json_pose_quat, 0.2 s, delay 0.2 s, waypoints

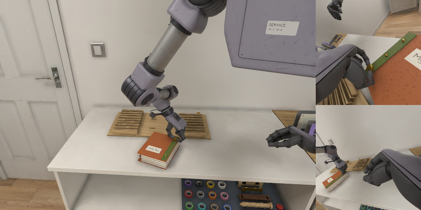R 212 -17 194, -19 83 -53, 92 34 20, 4, tips 15 37 125, 21 57 125, 5 57 125, -12 57 122, -30 58 110. L 227 380 52, 0 0 -100, 5 100 0, 7, tips 18 -30 109, 22 -60 110, 5 -45 63, -12 -43 55, -28 -41 51. Base. Camera -551 30 690, 77 45 -46, 50 -87 -2
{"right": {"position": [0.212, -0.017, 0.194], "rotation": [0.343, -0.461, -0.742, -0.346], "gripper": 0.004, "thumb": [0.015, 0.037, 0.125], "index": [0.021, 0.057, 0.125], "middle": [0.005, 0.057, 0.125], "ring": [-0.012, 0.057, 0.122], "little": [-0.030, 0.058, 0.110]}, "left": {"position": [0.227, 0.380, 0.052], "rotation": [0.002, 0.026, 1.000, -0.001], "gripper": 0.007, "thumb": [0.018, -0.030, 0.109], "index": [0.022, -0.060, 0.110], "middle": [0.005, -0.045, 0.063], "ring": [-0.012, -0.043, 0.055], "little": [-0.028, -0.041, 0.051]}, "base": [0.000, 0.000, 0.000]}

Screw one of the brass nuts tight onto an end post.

{"right": {"position": [0.212, -0.017, 0.193], "rotation": [0.345, -0.466, -0.738, -0.344], "middle": [0.005, 0.056, 0.125], "ring": [-0.012, 0.058, 0.122], "little": [-0.031, 0.058, 0.110]}, "left": {"rotation": [0.002, 0.053, 0.999, -0.001], "gripper": 0.006, "thumb": [0.018, -0.029, 0.109], "ring": [-0.012, -0.042, 0.056], "little": [-0.027, -0.040, 0.051]}}
